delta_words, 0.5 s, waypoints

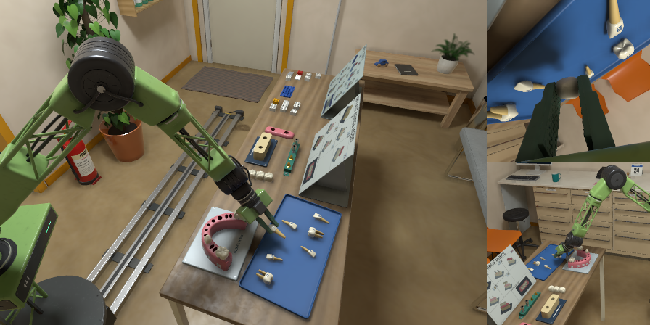R 106 851 593, 61 72 -32, 68 -28 67, 21. Base. Camera 913, 0 68 74, 100 0 0

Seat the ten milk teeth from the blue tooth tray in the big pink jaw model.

R left 50 up 30 away 10 tipaway 28 cw 43 tipright 17 close 21 B500500500
